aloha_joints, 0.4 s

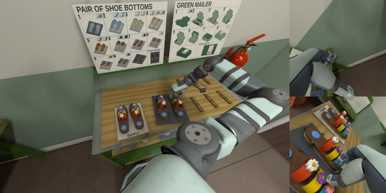R joints 71 113 115 107 70 -40 -137, 289 -466 980, 1 1 -100, 60 80 1, 19, tips 13 17 105, 13 61 105, 5 37 63, -8 34 56. L joints 157 -10 -54 118 -50 -14 -13, 449 356 1106, 0 0 -100, -100 0 0, 81, tips 13 10 103, 18 -89 104, 3 -89 105, -11 -90 102. Torso joints 724. Base. Head -41 49. Camera 112 -53 1454, 49 -43 -76, -66 -75 0
[2.746, -0.169, -0.940, 2.058, -0.877, -0.236, -0.233, 1.00, 0.013, 0.010, 0.103, 0.018, -0.089, 0.104, 0.003, -0.089, 0.105, -0.011, -0.090, 0.102, 1.232, 1.970, 2.014, 1.867, 1.217, -0.691, -2.397, 0.23, 0.013, 0.017, 0.105, 0.013, 0.061, 0.105, 0.005, 0.037, 0.063, -0.008, 0.034, 0.056, 0.724, 0.000, 0.000, 0.000, -0.719, 0.859]

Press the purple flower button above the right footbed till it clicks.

[2.743, -0.173, -0.936, 2.056, -0.875, -0.235, -0.226, 1.00, 0.013, 0.010, 0.103, 0.018, -0.089, 0.104, 0.003, -0.089, 0.105, -0.011, -0.090, 0.102, 1.237, 1.977, 1.955, 1.869, 1.173, -0.678, -2.410, 0.23, 0.013, 0.018, 0.105, 0.013, 0.061, 0.105, 0.005, 0.037, 0.063, -0.008, 0.034, 0.056, 0.724, 0.000, 0.000, 0.000, -0.719, 0.859]
